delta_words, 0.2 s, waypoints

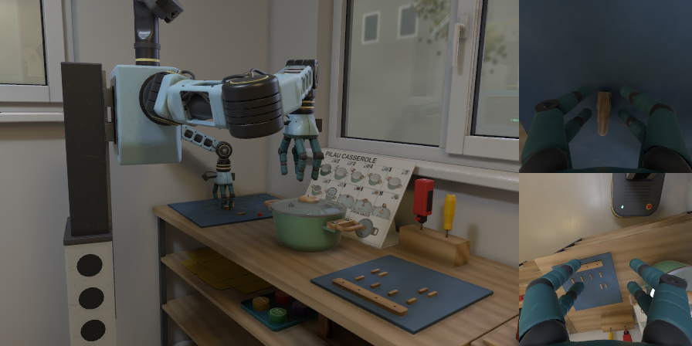R 94 156 972, 0 100 0, -37 0 93, 65, tips 19 -41 131, 19 40 131, -19 40 131, -19 -40 131. L -143 407 1694, 0 100 0, -46 0 89, 37, tips 19 27 131, 19 -27 131, -19 -28 131, -19 27 131. Base. Camera 446, 0 16 99, 100 -1 0

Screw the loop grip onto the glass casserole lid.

Rt500500500i500500500m500500500r500500500 L right 6 down 4 away 3 open 1t500501499i500500500m500501500r500500500 B500500500
